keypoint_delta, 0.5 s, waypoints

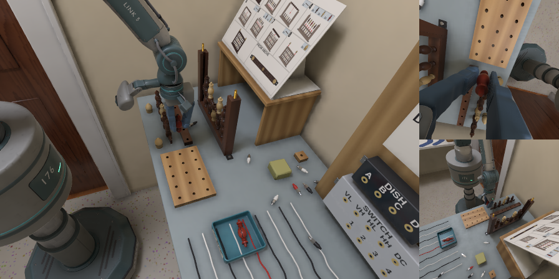R -92 551 553, -1 100 -1, -94 -1 -33, 22. Camera 690, 3 74 67, 100 -4 0

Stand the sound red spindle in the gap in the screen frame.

R569467613481499495521500509
